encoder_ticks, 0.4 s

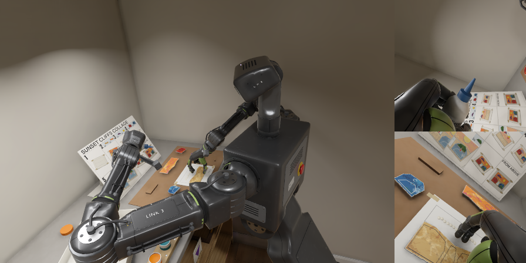R joints 93 51 -118 121 37 -52 78, 450 -162 31, 0 1 -100, 96 27 0, 46, tips 15 16 124, 24 77 126, 7 77 125, -10 41 65, -22 39 58. L joints 92 66 -84 122 60 -22 3, 519 133 304, 71 -24 -66, -23 81 -54, 5, tips 15 -33 124, 20 -55 125, 4 -52 124, -13 -52 121, -27 -60 109. Torso joints 451. Base. Camera -222 634 769, 57 -69 -44, -80 -60 -9
3101,2632,703,3430,2472,1461,2933,46,15,16,124,24,77,126,7,77,125,-10,41,65,-22,39,58,3097,2804,1089,3439,2730,1803,2084,5,15,-33,124,20,-55,125,4,-52,124,-13,-52,121,-27,-60,109,451,0,0,2048

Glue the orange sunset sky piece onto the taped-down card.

3139,2560,713,3250,2628,1544,2801,68,15,5,124,24,88,126,7,88,125,-10,40,66,-22,39,60,3087,2804,1090,3440,2717,1807,2090,0,14,-40,122,21,-51,123,4,-52,124,-12,-51,120,-27,-57,108,456,0,0,2048
